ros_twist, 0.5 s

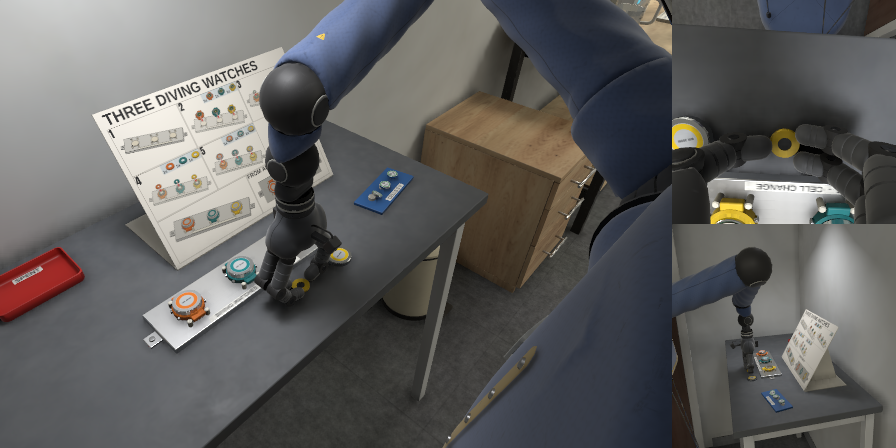R 538 -93 884, 0 0 -100, 0 100 0, 22, tips 0 -23 159, 15 20 161, -15 21 161. Base. Camera 109 281 1511, 51 -56 -65, -74 -68 0

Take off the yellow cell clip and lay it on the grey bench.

twist: {linear: {x: 0.000, y: 0.000, z: 0.000}, angular: {x: 0.00, y: 0.00, z: 0.00}}
gripper: {position: 0.029}
thumb: {thumb_x: 0.000, thumb_y: -0.003, thumb_z: -0.001}
index: {index_x: 0.000, index_y: 0.007, index_z: 0.000}
middle: {middle_x: 0.000, middle_y: 0.007, middle_z: 0.000}
cmd_vel: {linear: {x: 0.000, y: 0.000}, angular: {z: 0.000}}
